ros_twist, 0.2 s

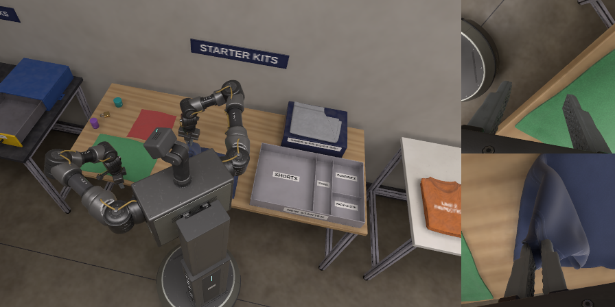R 487 -227 179, 3 3 -100, -68 -73 -4, 9. L 490 192 102, 7 -2 -100, 98 -17 7, 60. Base. Camera -574 223 1681, 48 -33 -81, -52 -85 5

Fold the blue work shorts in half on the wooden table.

right_twist: {linear: {x: 0.070, y: 0.077, z: -0.049}, angular: {x: -0.08, y: 0.09, z: -0.01}}
right_gripper: {position: 0.006}
left_twist: {linear: {x: 0.000, y: 0.000, z: 0.000}, angular: {x: 0.00, y: 0.00, z: 0.00}}
left_gripper: {position: 0.060}
cmd_vel: {linear: {x: 0.000, y: 0.000}, angular: {z: 0.00}}
